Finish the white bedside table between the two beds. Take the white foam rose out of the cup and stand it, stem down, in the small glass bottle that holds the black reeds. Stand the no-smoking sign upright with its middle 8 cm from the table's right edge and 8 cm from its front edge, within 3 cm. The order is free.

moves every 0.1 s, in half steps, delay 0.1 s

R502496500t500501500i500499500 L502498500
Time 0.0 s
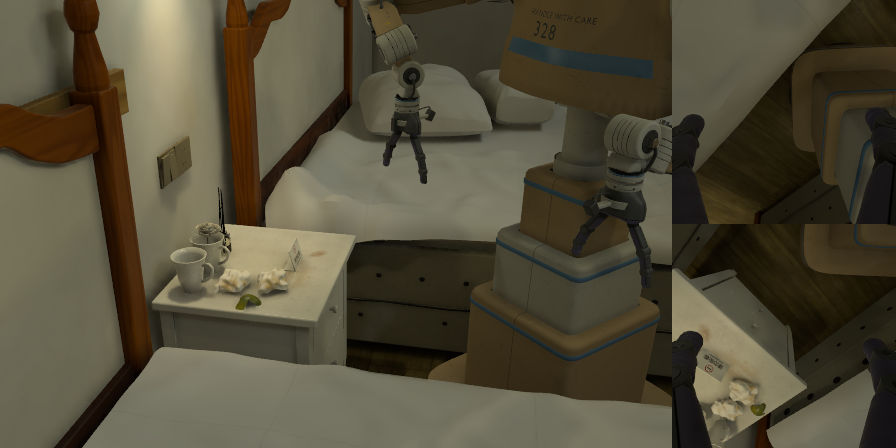C524 R541642657500600500554500416126t500426646i500574647e527549702 L622642532500600500446500584126t500575646i500426647e676606567

R493492503498498502500t500512500i500488500 L497492495497500504500
R481484505494492501500 L486482489494500509500
R462474510489486502500t500510499i500490499 L473470481491500515500
R443464515485480504500t500507499i500490499 L462458475486500520500
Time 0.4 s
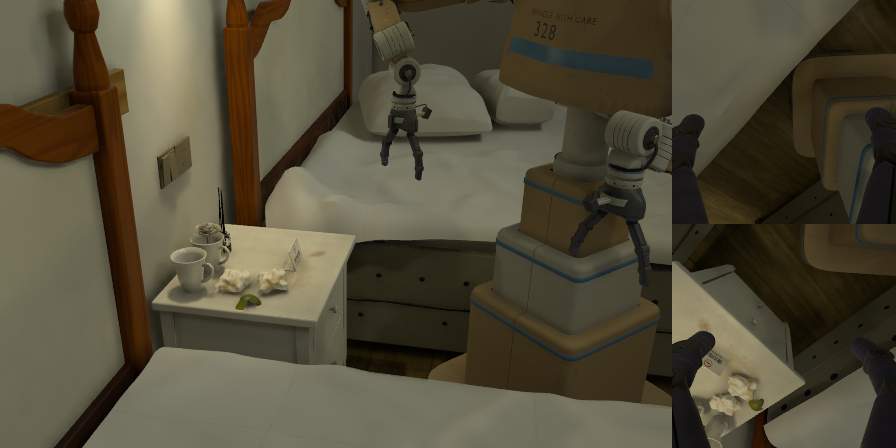C524 R538640657500600497558498418109t500437646i500562647e527548705 L620640530496600497446500584126t500575646i500426647e676606566

R428456520483476503500t500506500i500489500 L451450467484500526500
R421452523481472503500t500506500i500488500 L445444462481500529500
R415448522479472505500t500506500i500488500 L442442460481500531500
R415448522477470506500t500507500i500488500 L442440460481500531500
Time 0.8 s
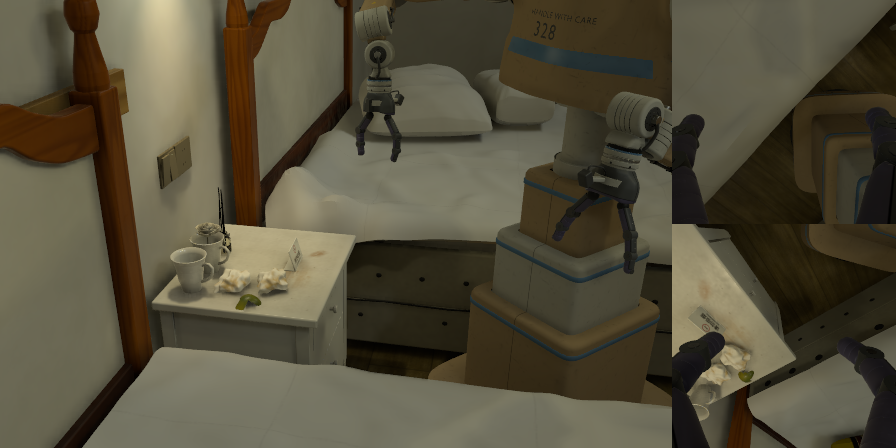C524 R522631661499599485571490431089t500445646i500550647e532541718 L608630523478596485445500584126t500575646i500426647e672606564

R417450523479470505500t500508500i500488500 L444442460481500531500
R415448522479470505500t500508500i500488500 L444442460479500531500
R413448522479472505500t500508500i500488500 L442440460478500533500
R413448522479472507500t500508500i500489500 L440440459478500533500
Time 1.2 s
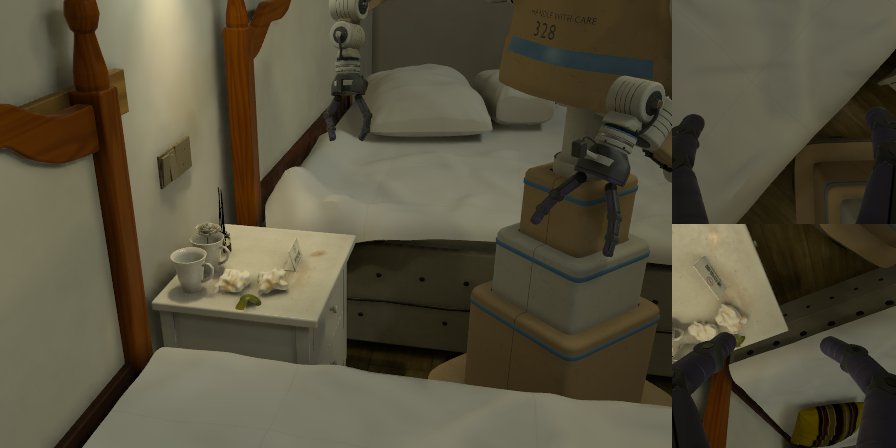C524 R504621666501595469584482449065t500454646i500536647e537537725 L595618514458586472445500584126t500575646i500426647e668606561

R415450522479470507500t500508500i500495500 L444444462481500531500
R417450523479470505500t500512500i500495500 L451452465483500528500
R421454521481472505500t500512500 L462460471486500522500
R432460517483476503500t500501500i500496500e447474396 L475472480489500516500
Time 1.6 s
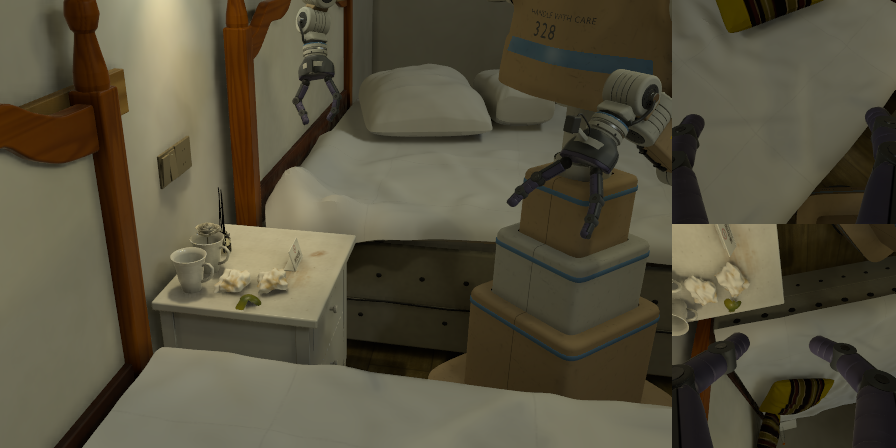C524 R486611670507589455593478471045t500466646i500528647e533535720 L583607507442572462445500584126t500575646i500426647e663606558

R445466513487482504500t500503500i500499500e453476383 L488482490
R456468511491488507500t500503499i500496499 L499492496497500504500
R473478506495492505500t500508499i500492498
R491488503t500501500i500499500
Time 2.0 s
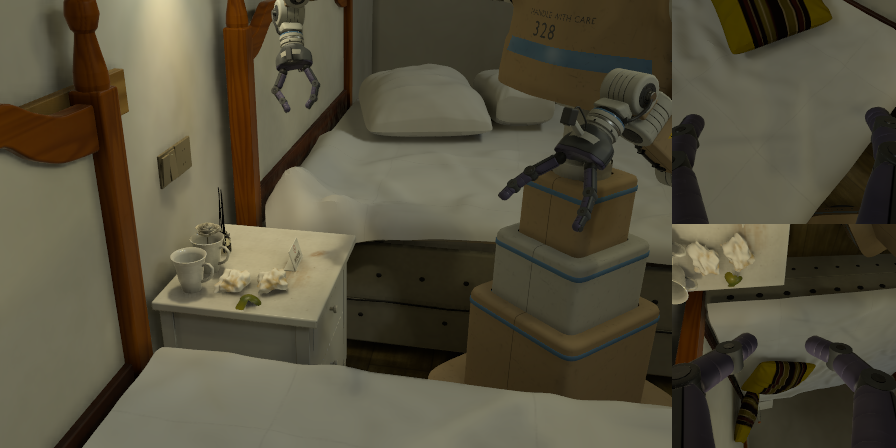C524 R475605673510585448597479485036t500471646i500524646e524531700 L580604504438567460445500584126t500575646i500426647e662605557

Rt500501501i500503501
Ri500505501
hold
R506498499
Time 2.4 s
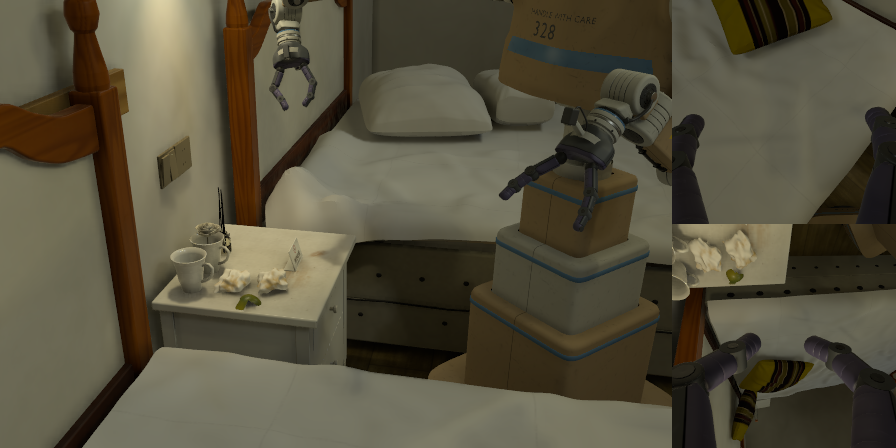C524 R474604673511584448597479486035t500473646i500525647e523531696 L580604505438567459445500584126t500575646i500426647e663605557

hold
L504498499
hold
hold
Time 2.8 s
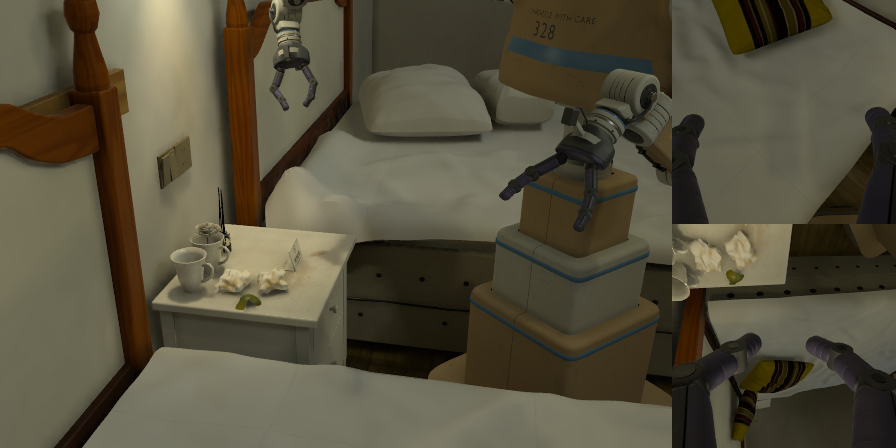C524 R474604673511585448597479486036t500473646i500526647e523531697 L581604504438567459445500584126t500575646i500426647e663605557

hold
R504498499
R504504499e498508498 L502504498e493508503
R504512499e499514504 L502514498e494518501
R504520501e501520506 L502522498e499526496
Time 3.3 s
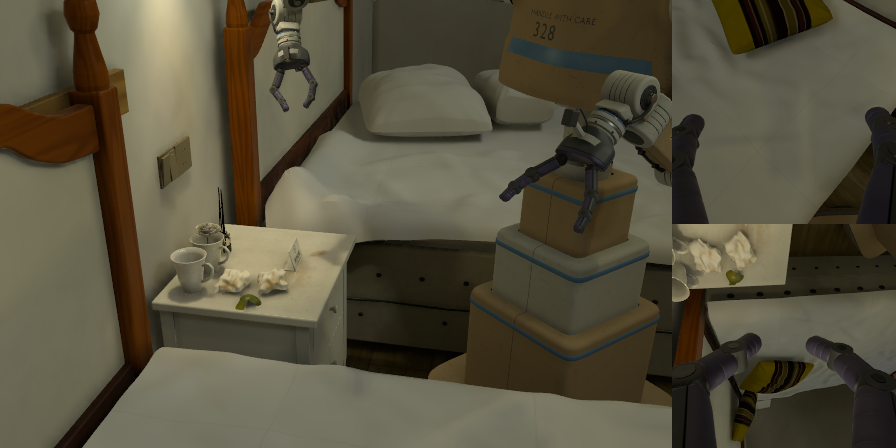C524 R474606673511585448597479486036t500473646i500526647e523532697 L580605504438567460445500584126t500575646i500426647e663606558

R504528499e501528506 L504530499e502534490
R506536499e499538506 L504538499e501540492
R506544499e499544504 L504546501e503544494
R504548499e500546502 L502550500e507544497
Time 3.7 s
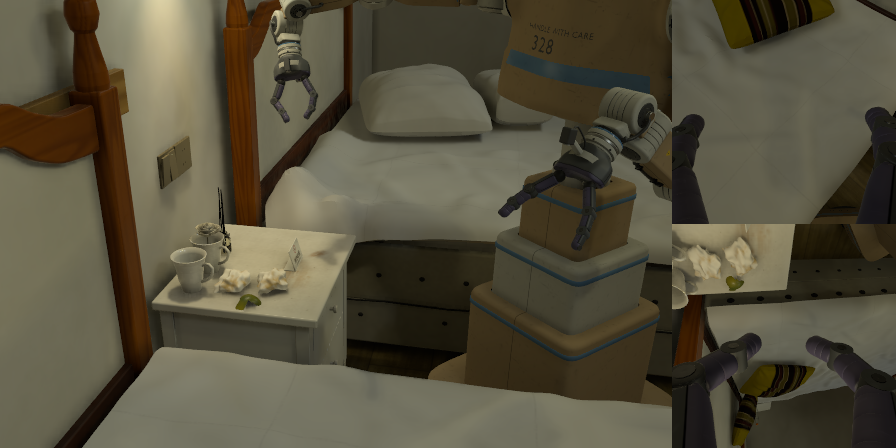C524 R474613673511585448597479486036t500473646i500526647e524538699 L581612504438567460445500584126t500575646i500426647e663613557

R504546499e498546502 L502548498e505544497
R504544501e498544502 L502546498e501544496
R504540501e498542500 L502540498e499542494
R504540501e498542500 L504542499e501542494
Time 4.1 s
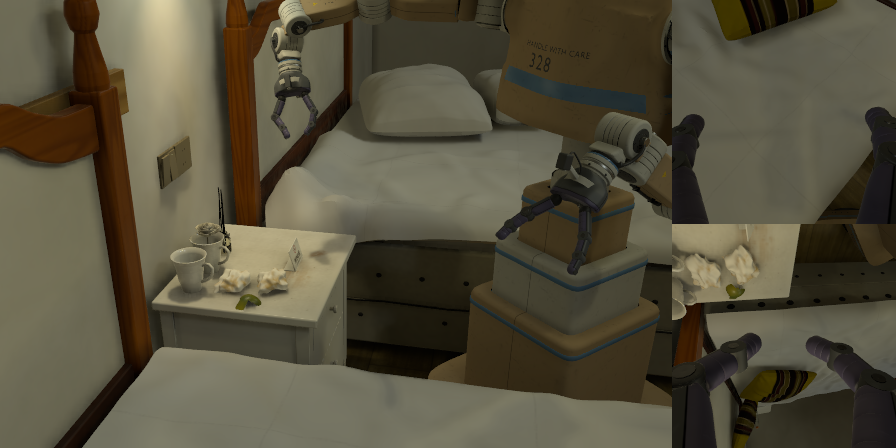C524 R474624673511585448597479486036t500473646i500526647e523547700 L581623504438567460445500584126t500575646i500426647e664622557

R504536499e498538500 L504536499e499542494
R504538499e498540500 L504540501e499542494
R504538499e496542499 L502540500e497544491
R504538499e496542499 L502542500e497544491
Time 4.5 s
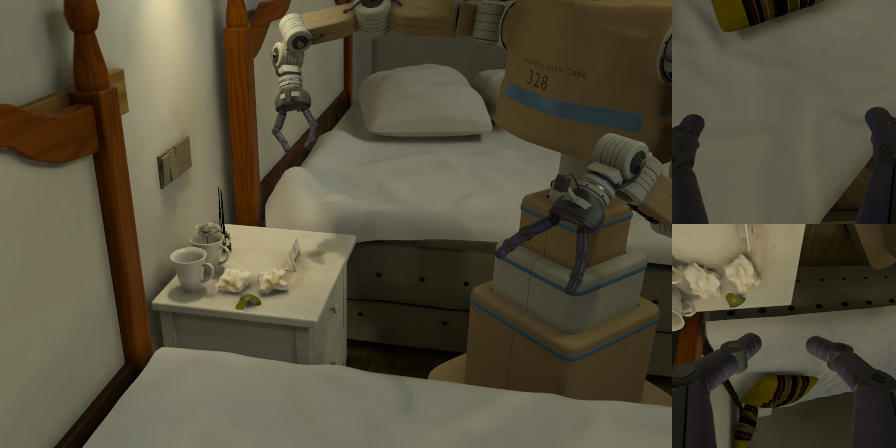C524 R474633673511585448597479486036t500473646i500526647e523555701 L581632504438567460445500584126t500575646i500426647e664631557

R504542499e496544499 L502542498e499544494
R504542499e496544497 L502542498e499544494
R504538499e496542497 L502540498e497542493
R504536499e496540499 L502540500e497542493
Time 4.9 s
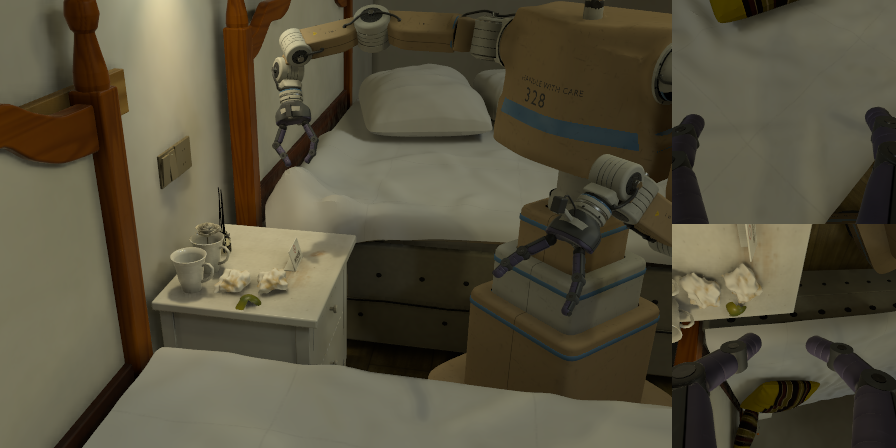C524 R474642673511585448597479486036t500473646i500526647e523564702 L581641504438567460445500584126t500575646i500426647e665640556

R504538501e496540499 L502540500e497544493
R504540501e496542499 L504540499e499544494
R504540501e496544499 L504542499e497544493
R504540499500500500500e496544497 L502542500e499544494
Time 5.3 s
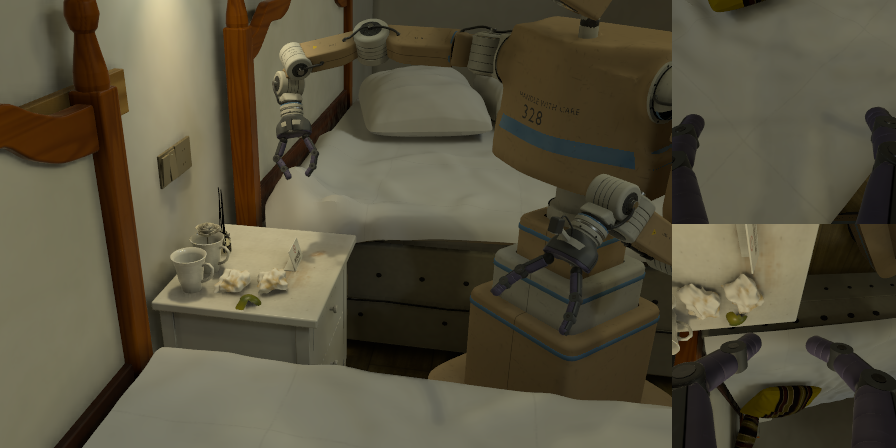C524 R474651673511585448597479486036t500473646i500526647e523573703 L581650504438567460445500584126t500575646i500426647e665649555

R504538499e496542497 L502540500e497544491
R504540499e496544499 L502540498e497544491
R504540499e496544499 L502542498e497544493
R504540499e496544499 L502542500e497544493
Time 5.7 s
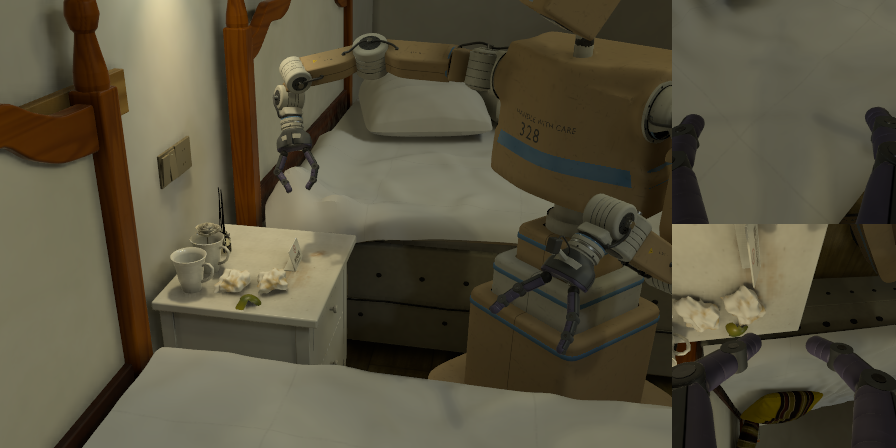C524 R474660673511585448597479486036t500473646i500526647e522582704 L581659504438567460445500584126t500575646i500426647e665658554

R504540499e496544499 L502542500e499544496
R504538501e496544499 L502540500e497544493
R504540501e494546499 L502542498e497544493
R504538499e494544499 L502540498e497544493
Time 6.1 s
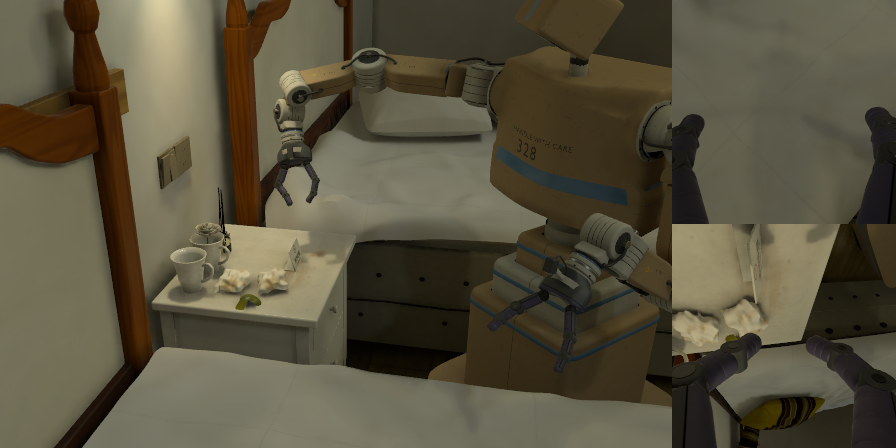C524 R474669673511585448597479486036t500473646i500526647e522591705 L581668504438567459445500584126t500575646i500426647e666668554

R504538499e494544499 L502540500e497544493
R502538498e496544499 L502540500e497544493
R502538498e496546501 L502540498e497544493
R502532498e496542501 L502532498e493544491
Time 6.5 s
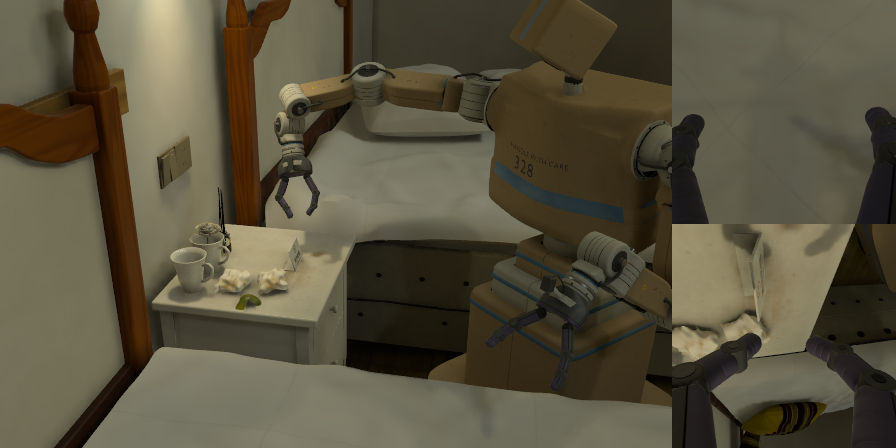C524 R474678673511585448597479486036t500473646i500526647e521600707 L581677504438567460445500584126t500575646i500426647e666677553

R504522501e496536499 L502524500e491540490
R504512499e496526497 L502514500e493526493
R504504499e497514495 L502506498e496512497
Re495506493 Le498502500
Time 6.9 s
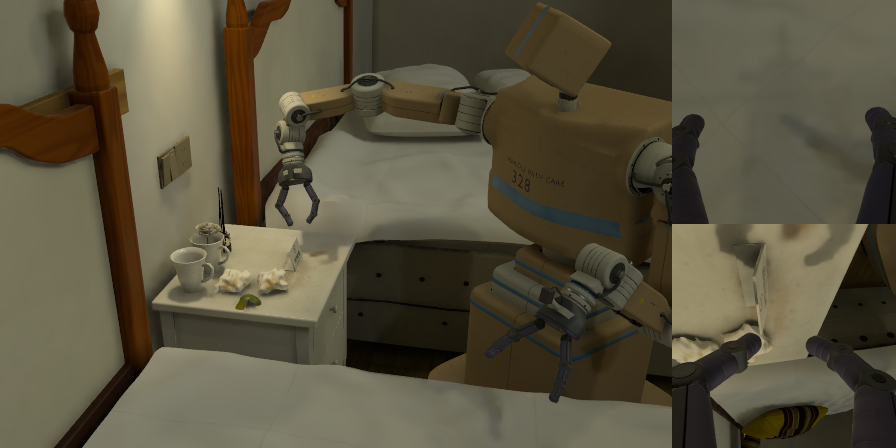C524 R474682673511585448597479486036t500473646i500526647e521608708 L581681504438567459445500584126t500575646i500426647e665685551

hold
hold
hold
R494512501
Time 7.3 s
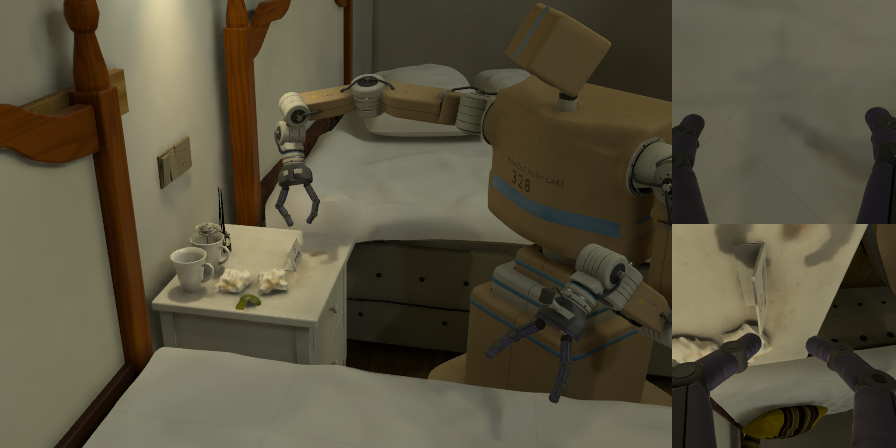C524 R474682673511585448597479486036t500473646i500526647e521608708 L581681504438567459445500584126t500575646i500426647e664685552

R485526504500500502500
R480544501
R480554497
R488556486
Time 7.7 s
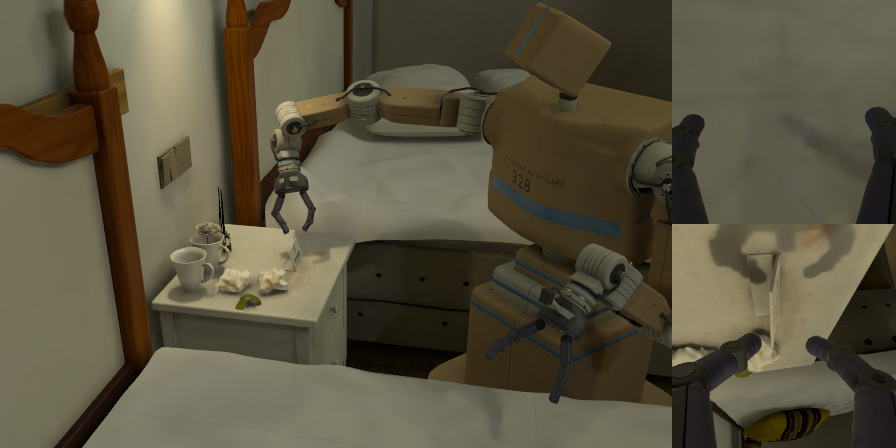C524 R471690673511584448597479486036t500473646i500526647e518611702 L581682504438567459445500584126t500575646i500426647e664685551

R500550478502502502500
R506540477
R509526481
R506514489
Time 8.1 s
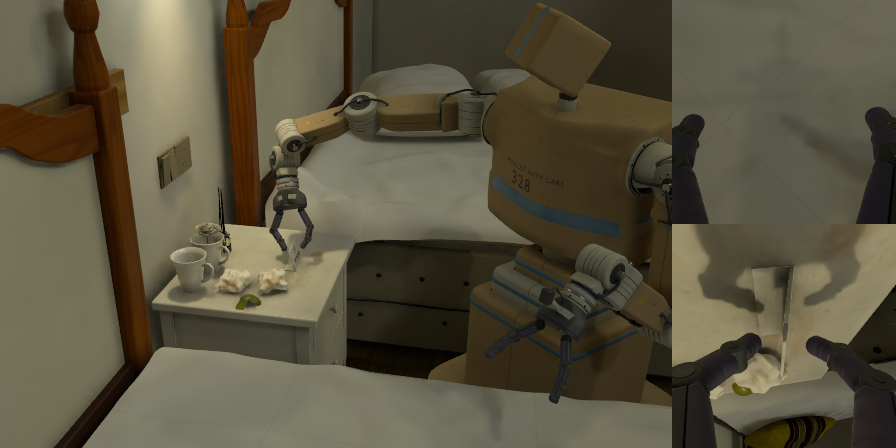C524 R470700669510585448597480485036t500473646i500526647e517618698 L581681504438567459445500584126t500575646i500426647e664685552

hold
hold
hold
R504496499
Rt500506500i500495500
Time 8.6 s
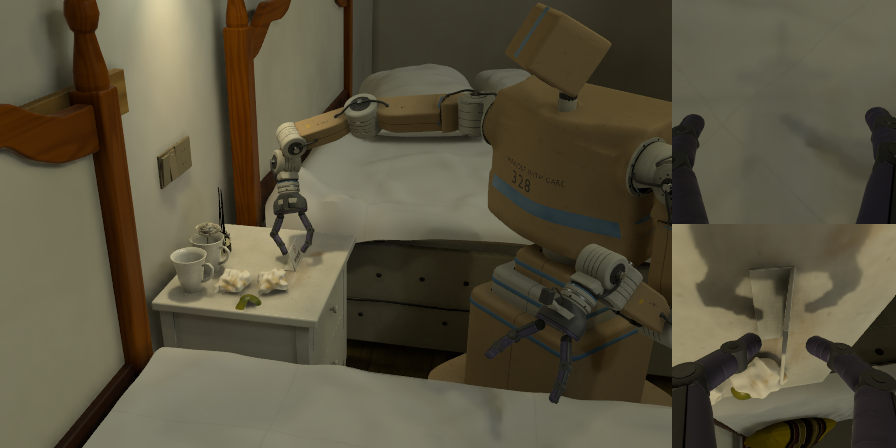C524 R470701668510585448597480485036t500473646i500526647e517619698 L581682504438567459445500584126t500575646i500426647e664685552

hold
Rt500506500i500495500
Rt500506500i500495500
Rt500506500i500495500
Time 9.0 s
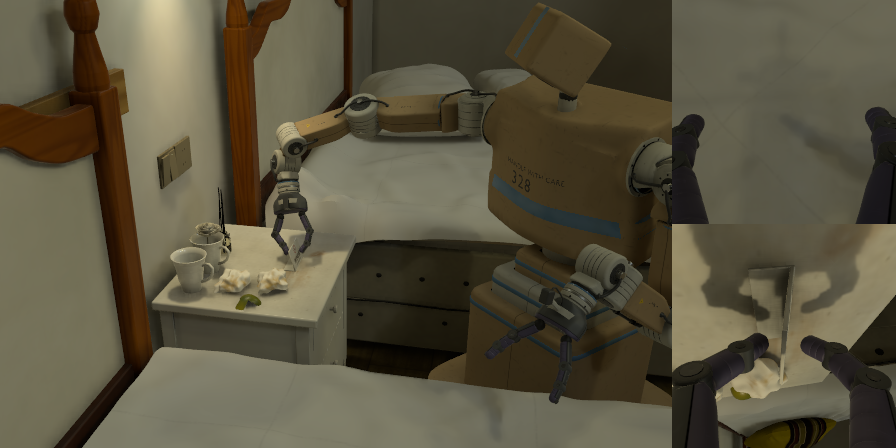C524 R470701668510585448597480485024t500480646i500521647e518619699 L581682504438567459445500584126t500575646i500426647e664685552

Rt500506500i500495500
Rt500506500i500495500
Rt500506500i500495500
Rt500506500i500495500
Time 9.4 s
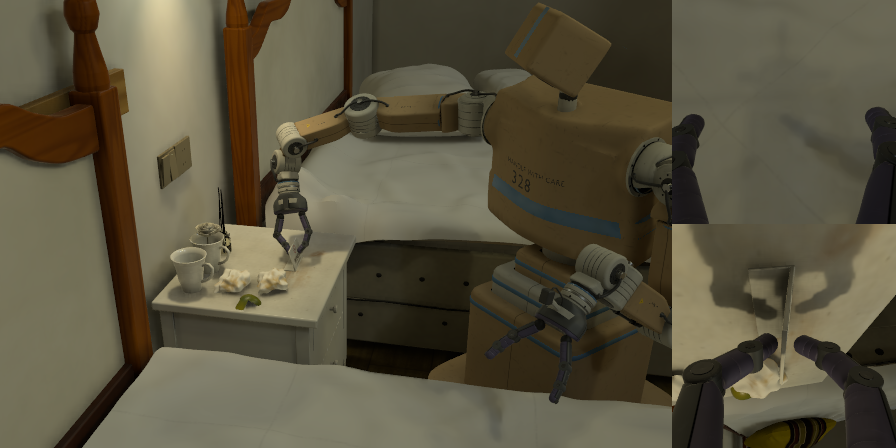C524 R470701668510585448597480485011t500488646i500515647e518619699 L581682504438567459445500584126t500575646i500426647e664685552

Rt500506500i500495500
Rt500505500i500495500
Ri500495500
Rt500503499i500497499
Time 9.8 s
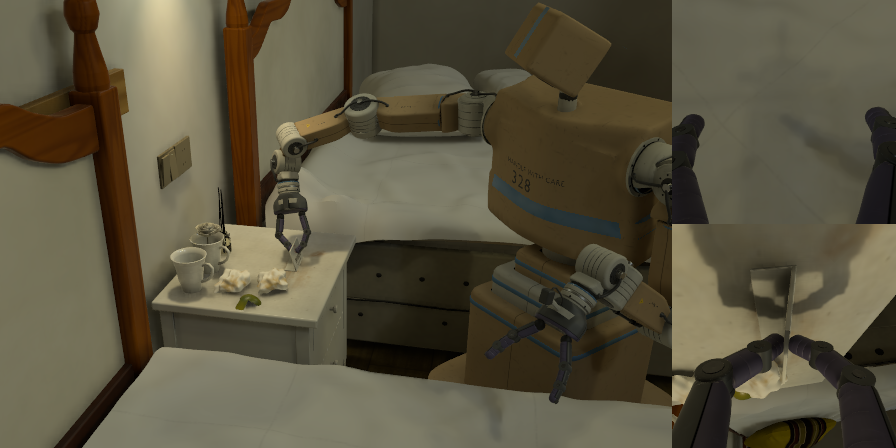C524 R470701668510585448597480485000t500494647i500511647e518619699 L581682504438567459445500584126t500575646i500426647e664685552

Rt500506497i500492496
Rt500509495i500488494
Ri500487494
R504494501t500509496i500486494
R507484505
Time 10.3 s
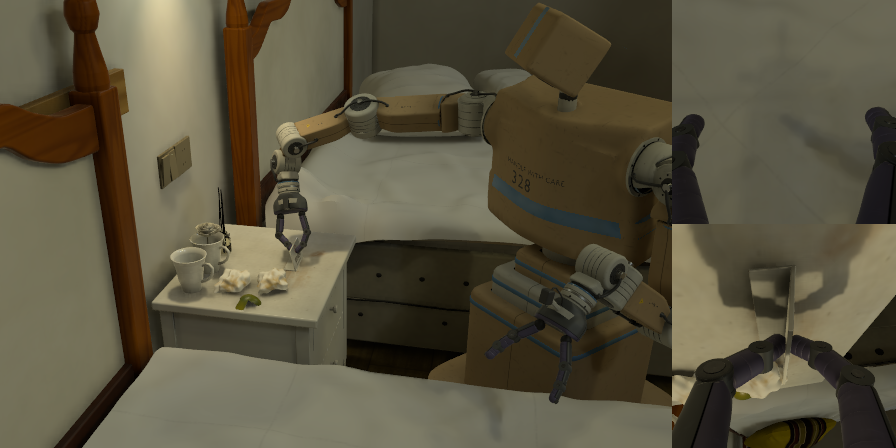C524 R470701668510585448597480485000t500495646i500510646e518619699 L581682504438567459445500584126t500575646i500426647e664685552

R511474510
R510472512
R511476510
R509484506
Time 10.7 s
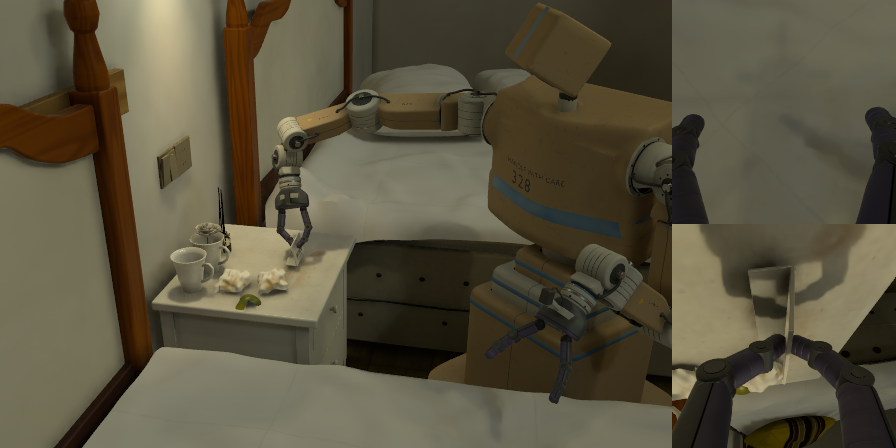C524 R471698670509585448597480485000t500495646i500510646e519617702 L581682504438567459445500584126t500575646i500426647e664685552

hold
hold
hold
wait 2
R504494499
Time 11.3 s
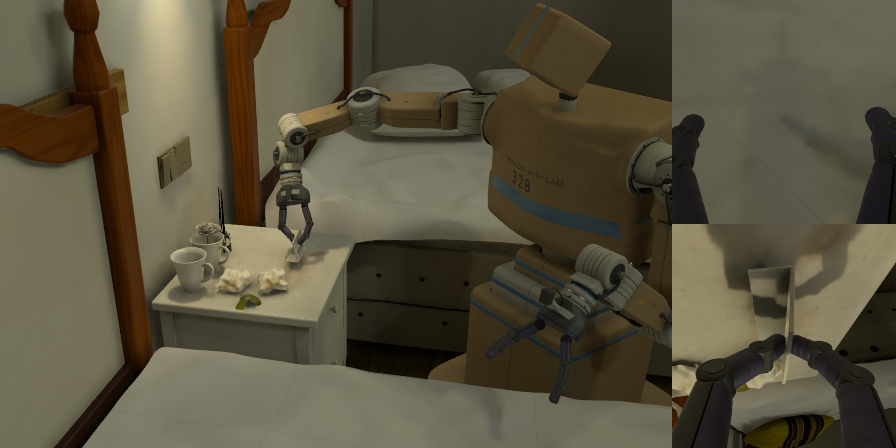C524 R472696671510585448597480485000t500495646i500510646e519616704 L581682504438567459445500584126t500575646i500426647e664685552

R507492497
hold
hold
R502496500
